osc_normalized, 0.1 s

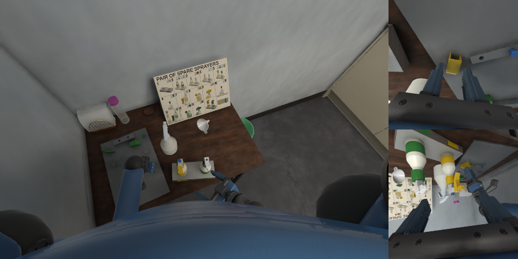R 249 -69 236, 59 58 -56, -70 71 0, 94. L 394 193 59, 24 -5 -97, 20 98 0, 38. Base. Camera 94 -6 990, 47 -5 -88, -10 -100 0

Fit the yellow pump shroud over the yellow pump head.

[0.000, 0.000, 0.000, 0.000, 0.000, 0.000, -1.00, 0.011, 0.001, -0.044, 0.000, 0.000, 0.000, 0.18, 0.000, 0.000, 0.000]
